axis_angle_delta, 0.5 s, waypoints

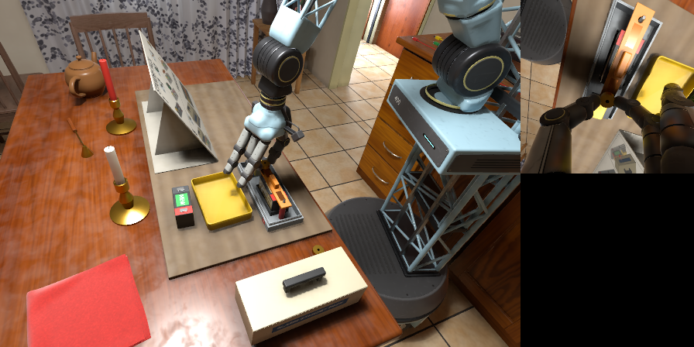R 587 114 106, 1 -1 -100, 81 58 1, 21, tips 0 -23 176, 30 103 173, 0 21 178, -30 102 174. Camera 680 741 648, -10 -72 -68, -100 7 7

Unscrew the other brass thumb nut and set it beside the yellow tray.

position: -0.1 0.1 0.0; rotation: -0.01 0.01 1.00 35.2; gripper: 0.6; thumb: 0.0 0.5 -0.1; index: 0.0 0.2 -0.1; middle: 0.0 -0.7 -0.2; ring: 0.0 0.3 -0.1
